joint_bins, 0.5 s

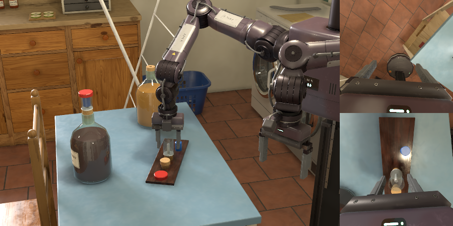R joints -22 107 -6 111 -58 5 74, 360 -450 68, 0 0 -100, -64 77 0, 59. L joints 128 24 -118 95 -76 33 157, 499 114 275, 0 0 -100, 0 -100 0, 110. Torso joints 711. Base. Camera 1452 694 919, -63 -66 -42, -71 70 -2

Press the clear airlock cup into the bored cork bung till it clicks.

128 128 128 128 128 129 128 6 128 128 128 128 128 128 128 255 128 128 128 128
